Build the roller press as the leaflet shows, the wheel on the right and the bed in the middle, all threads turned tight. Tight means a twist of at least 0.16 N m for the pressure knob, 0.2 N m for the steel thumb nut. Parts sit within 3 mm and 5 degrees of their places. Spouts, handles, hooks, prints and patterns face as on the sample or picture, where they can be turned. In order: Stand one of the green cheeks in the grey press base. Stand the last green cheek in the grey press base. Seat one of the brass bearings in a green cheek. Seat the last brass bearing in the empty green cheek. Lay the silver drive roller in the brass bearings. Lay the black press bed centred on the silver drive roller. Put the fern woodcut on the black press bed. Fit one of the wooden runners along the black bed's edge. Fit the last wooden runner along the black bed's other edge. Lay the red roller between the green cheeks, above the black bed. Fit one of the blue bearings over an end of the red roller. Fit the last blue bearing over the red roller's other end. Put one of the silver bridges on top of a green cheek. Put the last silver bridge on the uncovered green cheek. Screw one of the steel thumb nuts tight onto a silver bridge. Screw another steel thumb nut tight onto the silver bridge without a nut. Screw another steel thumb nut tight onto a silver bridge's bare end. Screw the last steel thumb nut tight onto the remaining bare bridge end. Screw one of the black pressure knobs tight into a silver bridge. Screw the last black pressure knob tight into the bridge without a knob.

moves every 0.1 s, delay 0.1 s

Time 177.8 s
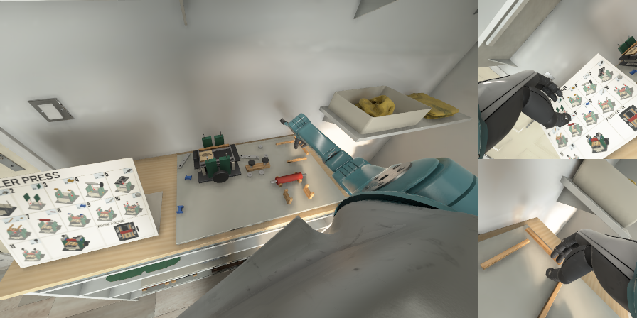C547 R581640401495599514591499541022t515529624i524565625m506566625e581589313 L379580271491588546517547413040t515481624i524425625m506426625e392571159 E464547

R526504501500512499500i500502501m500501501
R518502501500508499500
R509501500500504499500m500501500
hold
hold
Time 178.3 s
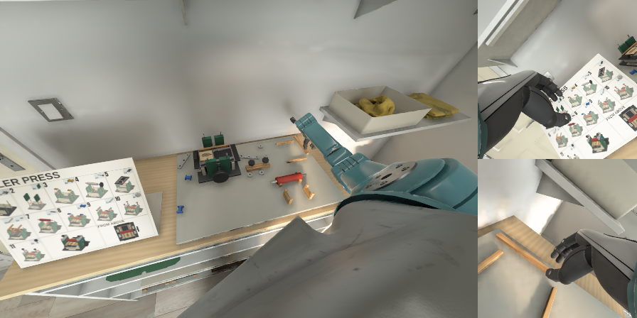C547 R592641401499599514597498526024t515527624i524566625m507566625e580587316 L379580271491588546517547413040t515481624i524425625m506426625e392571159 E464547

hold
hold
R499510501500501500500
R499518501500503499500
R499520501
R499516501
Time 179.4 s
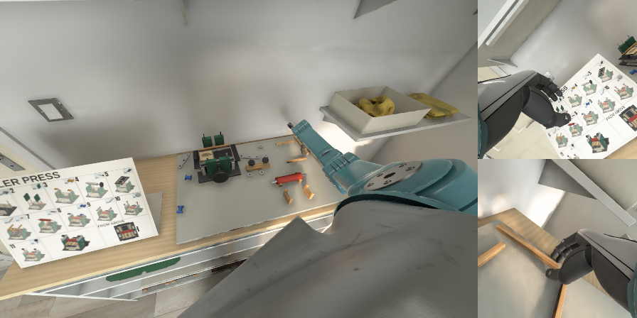C547 R592649402500599514597497524024t515527624i524566625m507566625e575589317 L379580271491588546517547413040t515481624i524425625m506426625e392571159 E464547

Ri500495500
Rt500504500i500495500m500495500
Rt500503500i500495500m500495500
Rt500503500i500495500m500495500
Rt500504500i500494500m500494500
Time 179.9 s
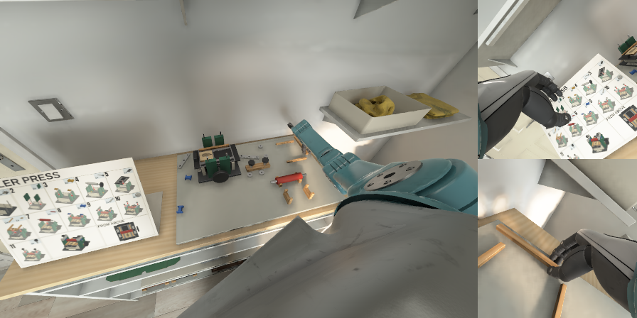C547 R592649402500599514597497524012t515533624i524559626m507560626e575589317 L379580271491588546517547413040t515481624i524425625m506426625e392571159 E464547

Rt500499500i500499500m500494500
Rm500494499
Rt500505499i499496499m499498499
Rt501512497i499493498m499497498
Rt501516495i499492497m499496497
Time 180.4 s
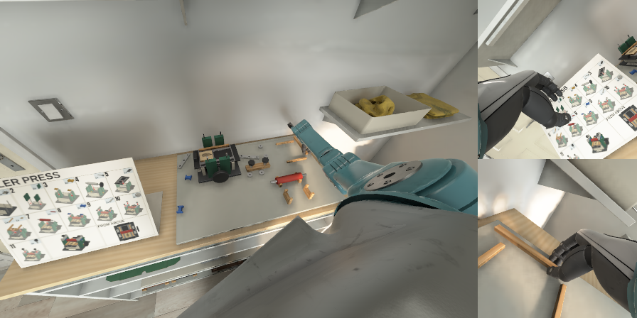C547 R592649402500599514597496524009t515532625i524556626m507556626e575589317 L379580271491588546517547413040t515481624i524425625m506426625e392571159 E464547

Rm500494497
hold
Ri498492497
hold
hold
R500491500
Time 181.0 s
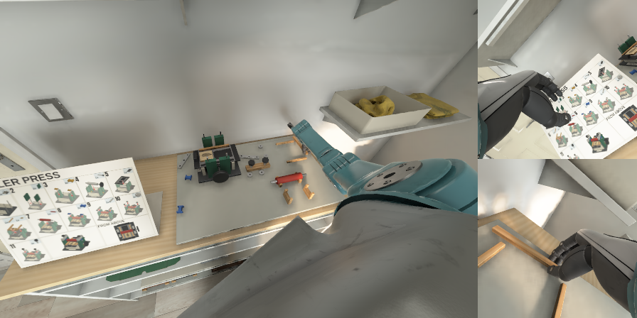C547 R592649402500599514597497524007t515534624i524556626m507556625e575589317 L379580271491588546517547413040t515481624i524425625m506426625e392571159 E464547

R499481500
R493474498501496500500
R483474495500492500500
R473479492500487500500
R466484490500484500500
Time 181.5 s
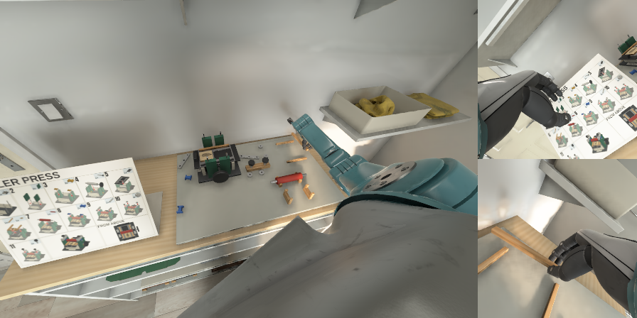C547 R588640401499599514596497529007t515534624i524556626m507557625e579589314 L379580271491588546517547413040t515481624i524425625m506426625e392571159 E464547

R462488489500483500500e511502489
R460489489499482501500
R460489489499481501500
R459490488500481500500t503514496
R459490488500481500500
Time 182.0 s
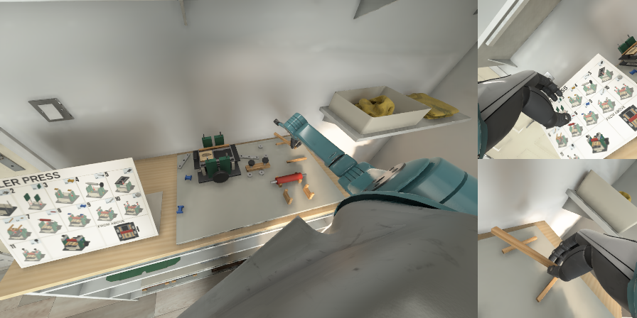C547 R568633395495599513582497558007t515534624i524556626m507557625e584590309 L379580271491588546517547413040t515481624i524425625m506426625e392571159 E464547

R459489489500481501500
R459489489500482501500
R459489489500482500500e499498503
R459489489499481500500
R460489489499481500500
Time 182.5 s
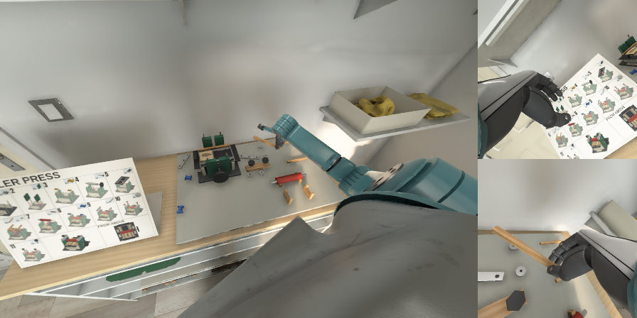C547 R546627389491599511558496582007t515534624i524556626m507556625e584591308 L379580271491588546517547413040t515481624i524425625m506426625e392571159 E464547

R459489489500481501500
R459489489500481501500
R459489489500481501500
R459489489500481500500
R459489489500482500500
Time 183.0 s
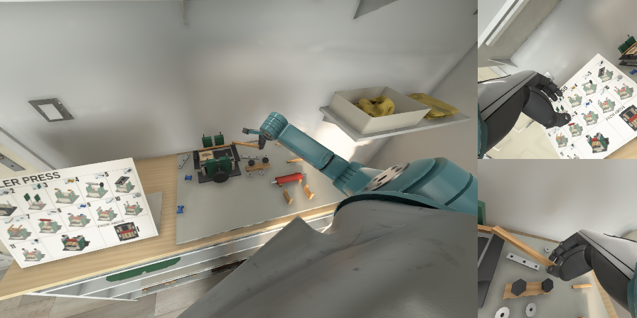C547 R522621382487599506523497597007t515534624i524556626m507556625e579591312 L379581271491588546517547413040t515481624i524425625m506426625e392571159 E464547

R459489488500482501500
R460489489500482501500
R463490490500483500500
R466492491499484500500
R471495492499486501500e488497508
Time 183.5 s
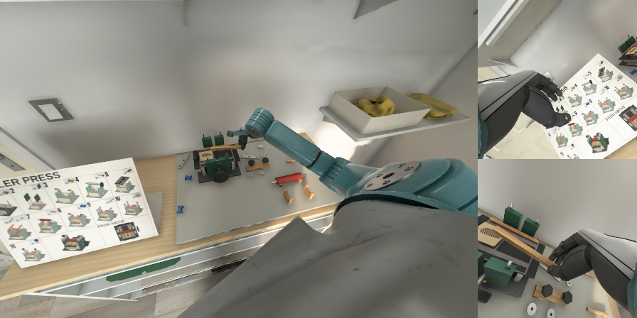C547 R503616377486599503494496600007t515534624i524556626m507556625e572591316 L379581271491588546517547413040t515481624i524425625m506426625e392571159 E464547

R476499493500489501500e491498505
R483503495500492500500
R490507497
R497510499
R500507500500500501500
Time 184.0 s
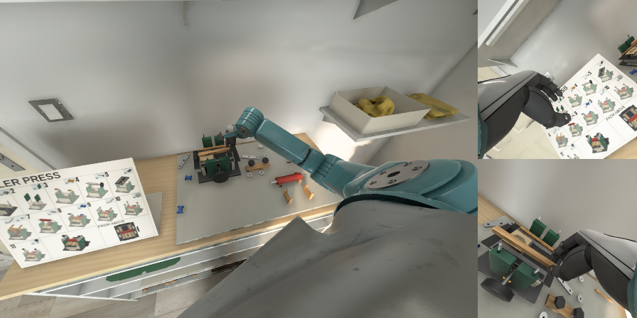C547 R492616374486599499476497597007t515534624i524556626m507556625e567591318 L379581271491588546517547413040t515481624i524425625m506426625e392571159 E464547

hold
hold
hold
hold
R501507501500500499500
R502513501500501498500
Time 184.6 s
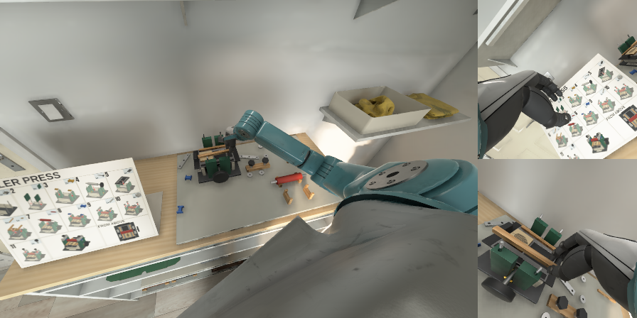C547 R491618374485599499476497597007t515534624i524556626m507556625e567592318 L379581271491588546517547413040t515481624i524425625m506426625e392571159 E464547

R501516500500502498500
R501516501500502498500
R502517501499501498500
R502516500499501498500
R501514500
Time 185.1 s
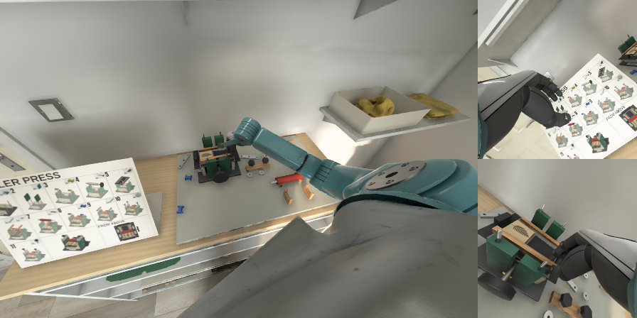C547 R492626374489599499478498597007t515534624i524556626m507556625e566594316 L379581271491588546517547413040t515481624i524425625m506426625e392571159 E464547

R500511500
R500507499
R500503497
R500501498
hold
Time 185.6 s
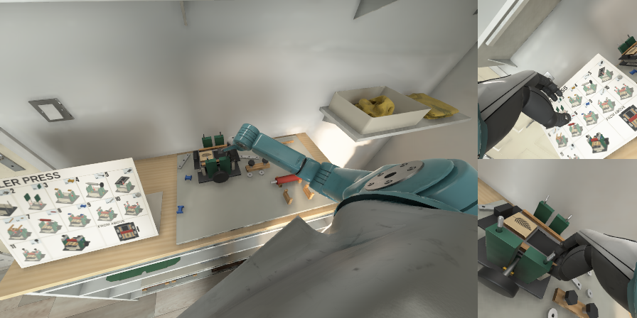C547 R493631374490599499478499598007t516534624i524556626m507556625e566595314 L379581271491588546517547413040t515481624i524425625m506426625e392571159 E464547

R500501503i498491497m499495498
R499501505
R499500504
R499500502
R499500498
